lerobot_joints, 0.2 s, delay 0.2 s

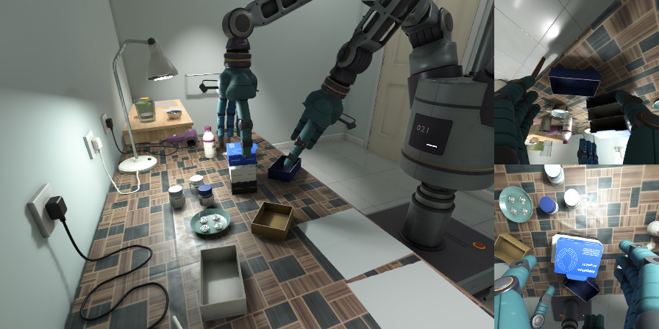R joints -16 70 -30 47 9 64 94, 933 -120 175, 6 0 -100, -5 -100 0, 188, tips 0 -110 232, 37 107 235, 0 106 235, -37 107 235. L joints -7 51 7 110 -81 9 -45, 711 -92 110, 30 -33 -89, 68 73 -4, 183, tips 0 107 232, 37 -104 235, 0 -104 235, -37 -104 235. Torso joints 111. Camera 1160 661 453, -29 -86 -42, -94 33 -4
{"right_j1.pos": -16.4, "right_j2.pos": 70.4, "right_j3.pos": -30.0, "right_j4.pos": 47.0, "right_j5.pos": 8.7, "right_j6.pos": 63.5, "right_j7.pos": 94.2, "right_grip.pos": 93, "right_thumb_x.pos": 0.0, "right_thumb_y.pos": -109.6, "right_thumb_z.pos": 232.0, "right_index_x.pos": 36.8, "right_index_y.pos": 107.0, "right_index_z.pos": 234.8, "right_middle_x.pos": 0.0, "right_middle_y.pos": 106.2, "right_middle_z.pos": 234.7, "right_ring_x.pos": -36.8, "right_ring_y.pos": 106.6, "right_ring_z.pos": 234.9, "left_j1.pos": -7.4, "left_j2.pos": 51.1, "left_j3.pos": 7.5, "left_j4.pos": 109.8, "left_j5.pos": -80.6, "left_j6.pos": 9.0, "left_j7.pos": -45.4, "left_grip.pos": 91, "left_thumb_x.pos": 0.0, "left_thumb_y.pos": 106.9, "left_thumb_z.pos": 232.0, "left_index_x.pos": 36.8, "left_index_y.pos": -104.2, "left_index_z.pos": 235.1, "left_middle_x.pos": 0.0, "left_middle_y.pos": -104.2, "left_middle_z.pos": 235.1, "left_ring_x.pos": -36.8, "left_ring_y.pos": -104.2, "left_ring_z.pos": 235.1, "t1.pos": 111.0}

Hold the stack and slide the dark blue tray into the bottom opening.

{"right_j1.pos": -16.5, "right_j2.pos": 71.4, "right_j3.pos": -31.3, "right_j4.pos": 45.8, "right_j5.pos": 9.6, "right_j6.pos": 64.3, "right_j7.pos": 100.3, "right_grip.pos": 93, "right_thumb_x.pos": 0.0, "right_thumb_y.pos": -109.4, "right_thumb_z.pos": 232.1, "right_index_x.pos": 36.9, "right_index_y.pos": 106.2, "right_index_z.pos": 234.8, "right_middle_x.pos": 0.0, "right_middle_y.pos": 106.6, "right_middle_z.pos": 234.6, "right_ring_x.pos": -36.9, "right_ring_y.pos": 106.5, "right_ring_z.pos": 235.0, "left_j1.pos": -2.5, "left_j2.pos": 53.8, "left_j3.pos": 13.2, "left_j4.pos": 110.0, "left_j5.pos": -105.7, "left_j6.pos": 10.8, "left_j7.pos": -27.7, "left_grip.pos": 91, "left_thumb_x.pos": 0.0, "left_thumb_y.pos": 107.0, "left_thumb_z.pos": 232.5, "left_index_x.pos": 36.9, "left_index_y.pos": -104.5, "left_index_z.pos": 235.0, "left_middle_x.pos": 0.0, "left_middle_y.pos": -104.5, "left_middle_z.pos": 235.0, "left_ring_x.pos": -36.9, "left_ring_y.pos": -104.5, "left_ring_z.pos": 235.0, "t1.pos": 110.7}
